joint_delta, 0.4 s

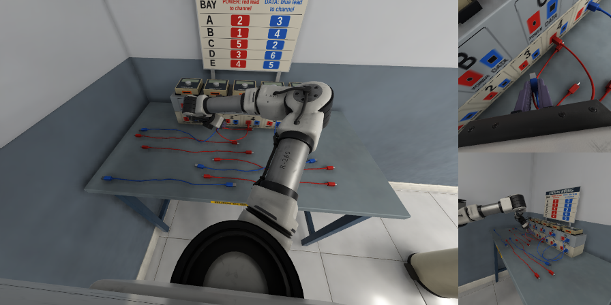R joints 30 109 -105 106 -114 85 113, 819 92 71, 55 -37 -75, -56 -83 0, 14. Torso joints 607. Base. Head 5 50. Camera 247 7 544, 64 6 -76, 9 -100 0

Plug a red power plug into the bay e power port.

R531500506540453399389486 B500500500
